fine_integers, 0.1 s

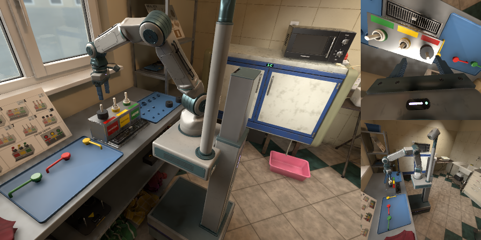R 501 183 1060, 0 0 -100, -47 88 0, 74. Base. Camera -289 777 1483, 41 -74 -52, -86 -51 5
50120,18330,106027,-7587,30437,-21,7435,0,0,0

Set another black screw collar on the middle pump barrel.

49440,13684,107616,-11367,29236,-14,7434,12,8,-1
